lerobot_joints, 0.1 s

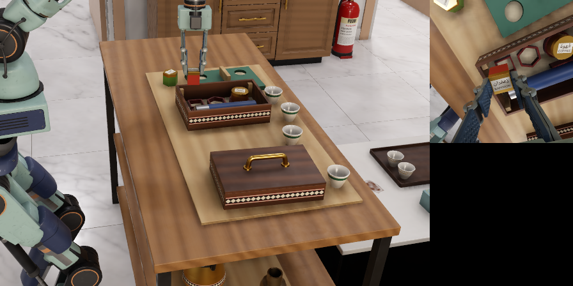R joints 14 47 42 87 -39 67 -35, 557 99 145, -4 -13 -99, 96 -27 -1, 35. Torso joints 350. Base. Camera -19 -1404 897, 34 77 -54, 93 -38 4
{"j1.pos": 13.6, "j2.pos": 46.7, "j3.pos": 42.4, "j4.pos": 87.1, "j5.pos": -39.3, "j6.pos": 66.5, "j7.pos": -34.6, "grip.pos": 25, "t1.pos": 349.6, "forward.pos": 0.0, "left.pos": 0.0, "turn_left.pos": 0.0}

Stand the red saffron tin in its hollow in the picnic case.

{"j1.pos": 14.7, "j2.pos": 49.2, "j3.pos": 41.2, "j4.pos": 89.6, "j5.pos": -43.4, "j6.pos": 61.6, "j7.pos": -39.8, "grip.pos": 0, "t1.pos": 349.6, "forward.pos": 0.0, "left.pos": 0.0, "turn_left.pos": 0.0}
